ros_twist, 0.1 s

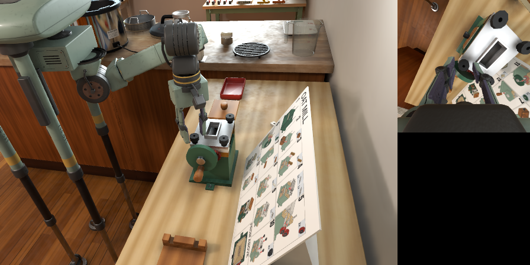R 619 -281 174, 0 0 -100, 88 47 0, 38. Base. Camera 750 -908 645, -15 79 -60, 99 12 -9

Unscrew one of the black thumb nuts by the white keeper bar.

twist: {linear: {x: 0.000, y: 0.000, z: -0.004}, angular: {x: 0.00, y: 0.00, z: 0.00}}
gripper: {position: 0.038}
cmd_vel: {linear: {x: 0.000, y: 0.000}, angular: {z: 0.00}}
